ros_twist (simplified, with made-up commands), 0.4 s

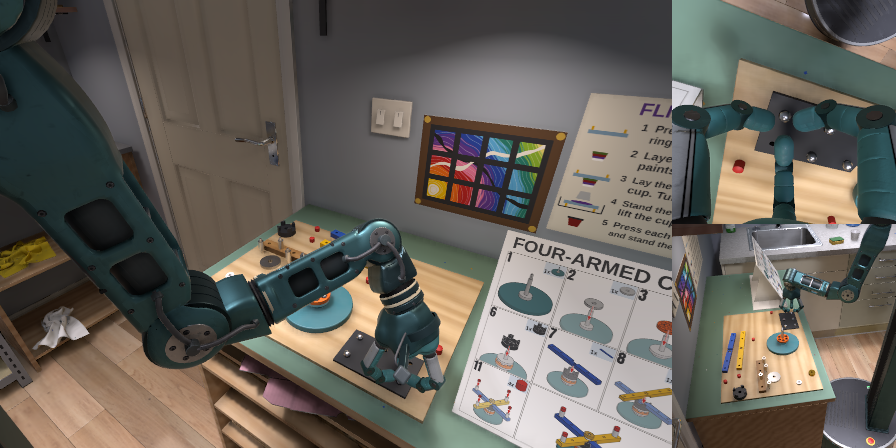R 424 -115 34, 0 0 -100, -16 99 0, 19, tips 0 -18 137, 16 9 137, -15 9 136. Base. Camera 115 -361 547, 51 70 -50, 80 -59 -1

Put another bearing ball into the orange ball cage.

twist: {linear: {x: -0.002, y: 0.001, z: -0.047}, angular: {x: 0.00, y: 0.00, z: 0.00}}
gripper: {position: 0.019}
thumb: {thumb_x: 0.000, thumb_y: 0.000, thumb_z: 0.000}
index: {index_x: 0.000, index_y: 0.000, index_z: 0.000}
middle: {middle_x: 0.000, middle_y: 0.000, middle_z: 0.000}
cmd_vel: {linear: {x: 0.000, y: 0.000}, angular: {z: 0.000}}
